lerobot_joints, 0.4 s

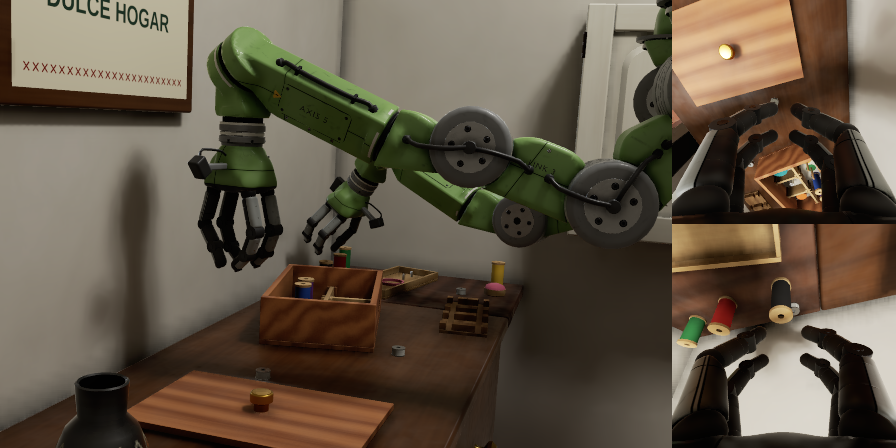R joints 12 24 33 61 146 99 64, 725 -354 99, 55 -18 -82, 30 95 0, 38, tips 19 -26 147, 18 27 147, -18 27 146, -18 -27 147. L joints 5 37 61 16 119 149 -83, 639 246 169, 0 0 -100, 96 -29 0, 13, tips 18 14 146, 18 -15 146, -18 -15 146, -18 14 147. Torso joints 831. Base. Camera 213 1164 359, 30 -94 -14, -95 -31 5
{"right_j1.pos": 12.5, "right_j2.pos": 23.9, "right_j3.pos": 33.1, "right_j4.pos": 60.6, "right_j5.pos": 146.4, "right_j6.pos": 99.2, "right_j7.pos": 64.1, "right_grip.pos": 30, "right_thumb_x.pos": 18.8, "right_thumb_y.pos": -26.3, "right_thumb_z.pos": 146.7, "right_index_x.pos": 18.4, "right_index_y.pos": 27.4, "right_index_z.pos": 146.6, "right_middle_x.pos": -18.4, "right_middle_y.pos": 27.0, "right_middle_z.pos": 146.4, "right_ring_x.pos": -18.4, "right_ring_y.pos": -27.1, "right_ring_z.pos": 146.6, "left_j1.pos": 5.1, "left_j2.pos": 36.6, "left_j3.pos": 60.6, "left_j4.pos": 16.3, "left_j5.pos": 118.8, "left_j6.pos": 149.4, "left_j7.pos": -83.5, "left_grip.pos": 10, "left_thumb_x.pos": 18.4, "left_thumb_y.pos": 14.3, "left_thumb_z.pos": 146.4, "left_index_x.pos": 18.4, "left_index_y.pos": -14.5, "left_index_z.pos": 146.2, "left_middle_x.pos": -18.4, "left_middle_y.pos": -14.7, "left_middle_z.pos": 146.3, "left_ring_x.pos": -18.4, "left_ring_y.pos": 14.3, "left_ring_z.pos": 146.7, "t1.pos": 831.5, "forward.pos": 0.0, "left.pos": 0.0, "turn_left.pos": 0.0}

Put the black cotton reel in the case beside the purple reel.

{"right_j1.pos": 12.8, "right_j2.pos": 23.6, "right_j3.pos": 31.2, "right_j4.pos": 60.3, "right_j5.pos": 148.0, "right_j6.pos": 95.8, "right_j7.pos": 65.4, "right_grip.pos": 30, "right_thumb_x.pos": 18.8, "right_thumb_y.pos": -26.5, "right_thumb_z.pos": 146.8, "right_index_x.pos": 18.4, "right_index_y.pos": 27.3, "right_index_z.pos": 146.6, "right_middle_x.pos": -18.4, "right_middle_y.pos": 26.8, "right_middle_z.pos": 146.3, "right_ring_x.pos": -18.4, "right_ring_y.pos": -26.6, "right_ring_z.pos": 146.6, "left_j1.pos": 5.0, "left_j2.pos": 36.6, "left_j3.pos": 60.5, "left_j4.pos": 16.3, "left_j5.pos": 118.8, "left_j6.pos": 149.4, "left_j7.pos": -83.4, "left_grip.pos": 10, "left_thumb_x.pos": 18.4, "left_thumb_y.pos": 13.6, "left_thumb_z.pos": 146.3, "left_index_x.pos": 18.4, "left_index_y.pos": -14.6, "left_index_z.pos": 146.2, "left_middle_x.pos": -18.4, "left_middle_y.pos": -14.8, "left_middle_z.pos": 146.3, "left_ring_x.pos": -18.4, "left_ring_y.pos": 14.3, "left_ring_z.pos": 146.6, "t1.pos": 831.5, "forward.pos": 0.0, "left.pos": 0.1, "turn_left.pos": 0.0}
